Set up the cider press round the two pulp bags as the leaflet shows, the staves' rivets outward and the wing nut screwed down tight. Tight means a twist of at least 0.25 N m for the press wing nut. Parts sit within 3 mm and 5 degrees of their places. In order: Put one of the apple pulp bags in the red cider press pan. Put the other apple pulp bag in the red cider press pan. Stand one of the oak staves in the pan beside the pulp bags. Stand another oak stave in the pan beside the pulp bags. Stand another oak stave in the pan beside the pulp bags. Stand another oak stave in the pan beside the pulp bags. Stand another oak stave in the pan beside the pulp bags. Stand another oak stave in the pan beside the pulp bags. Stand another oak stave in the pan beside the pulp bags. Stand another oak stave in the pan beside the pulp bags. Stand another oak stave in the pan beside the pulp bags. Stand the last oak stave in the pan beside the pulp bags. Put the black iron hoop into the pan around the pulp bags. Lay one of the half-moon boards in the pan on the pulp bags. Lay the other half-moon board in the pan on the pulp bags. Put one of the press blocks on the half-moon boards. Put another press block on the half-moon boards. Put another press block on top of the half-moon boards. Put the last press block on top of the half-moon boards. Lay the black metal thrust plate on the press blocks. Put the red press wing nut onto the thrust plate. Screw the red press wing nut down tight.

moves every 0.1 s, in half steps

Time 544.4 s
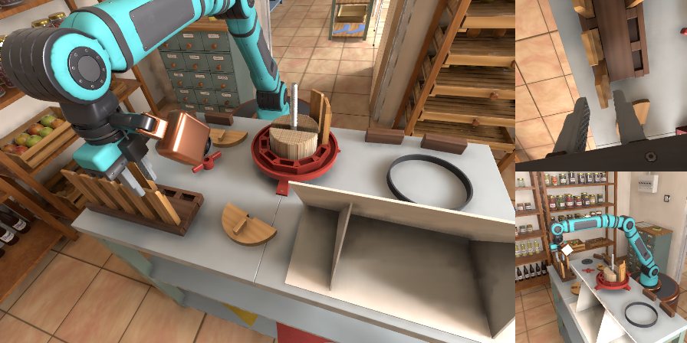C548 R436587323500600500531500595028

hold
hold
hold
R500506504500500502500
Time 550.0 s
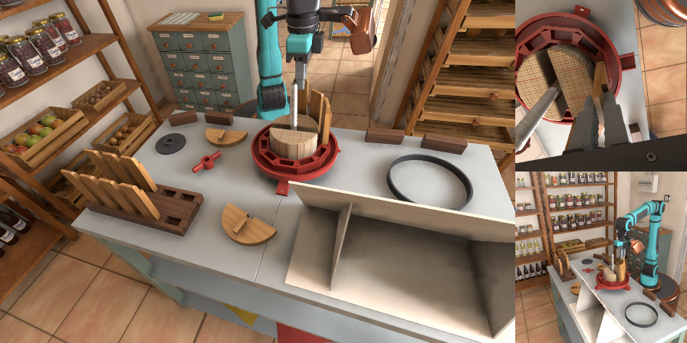C548 R517582392500600500531500595008

R500530502
R498528502
R498522502
hold
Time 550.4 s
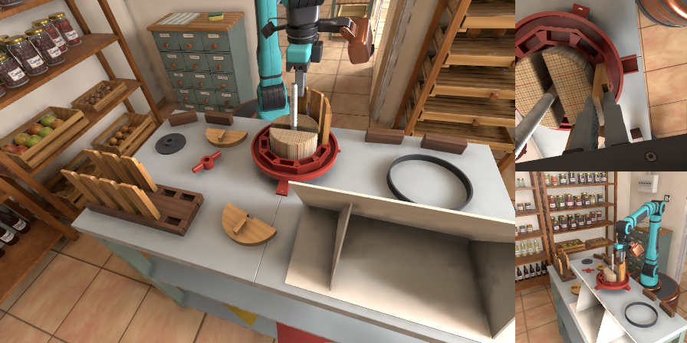C548 R517587392500600500531500595008

R500504502
hold
hold
R500502502500500500520
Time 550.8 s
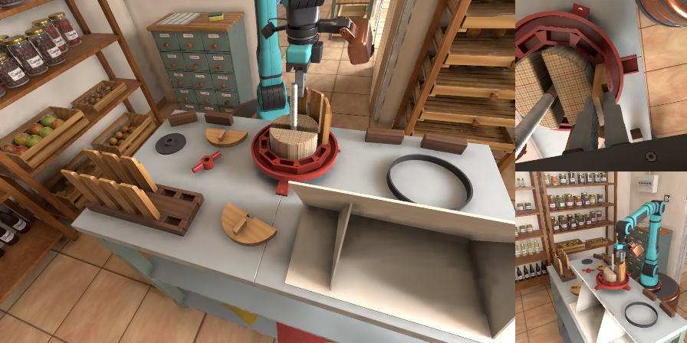C548 R517587392500600500531500595008

hold
hold
hold
R500488502
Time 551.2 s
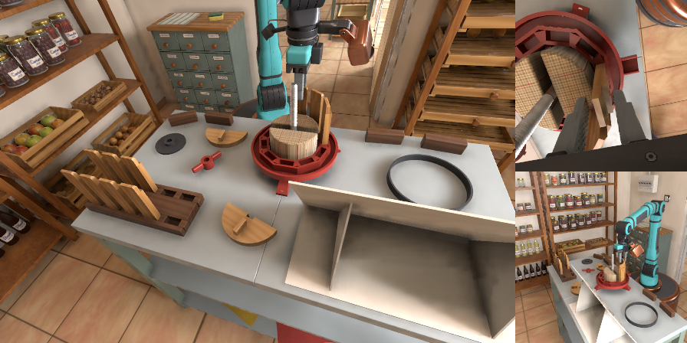C548 R517587392500600500531500595028

R500470502
R496442500
R486414497
R461402486
